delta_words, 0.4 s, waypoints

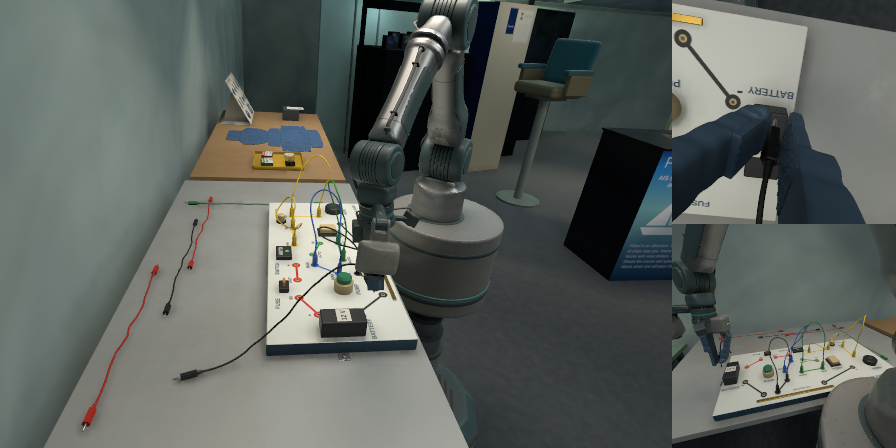R 113 468 703, 10 99 -1, -1 -1 -100, 12. Base. Camera 629, 3 44 90, 100 -7 0

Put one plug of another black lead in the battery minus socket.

R left 6 down 35 away 46 tipaway 1 cw 5 tipleft 21 close 4 B500501500
